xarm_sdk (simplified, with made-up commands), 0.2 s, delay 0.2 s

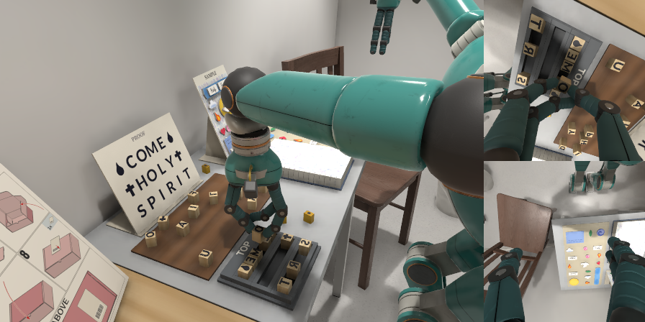R 327 -216 1043, 0 0 -100, 0 100 0, 126, tips 0 -75 146, 12 74 147, -12 74 147. L 408 422 844, -5 0 -100, 93 36 -4, 0, tips 0 13 145, 12 -16 147, -12 9 131. Base. Camera 195 842 1223, 43 -77 -47, -88 -47 -4
right.set_servo_cartesian([327.3, -215.8, 1043.5, -179.9, 0.1, 180.0])
right.set_gripper_position(850)
right.move_thumb(0.0, -74.9, 145.6)
right.move_index(11.5, 73.6, 146.7)
right.move_middle(-11.5, 73.6, 146.7)
left.set_servo_cartesian([408.2, 421.8, 844.4, -177.5, -1.1, 111.1])
left.set_gripper_position(0)
left.move_thumb(0.0, 12.8, 145.4)
left.move_index(11.5, -16.2, 147.3)
left.move_middle(-11.5, 8.9, 130.9)
base.move(0.0, 0.0, 0.0)

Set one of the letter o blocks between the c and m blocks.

right.set_servo_cartesian([327.8, -215.8, 1043.1, -179.9, 0.1, 180.0])
left.set_servo_cartesian([403.2, 426.0, 843.3, -177.0, -1.4, 113.4])
left.move_thumb(0.0, 5.4, 142.2)
left.move_index(11.5, -11.6, 145.8)
left.move_middle(-11.5, 10.9, 129.8)
base.move(-0.1, -0.1, 0.0)
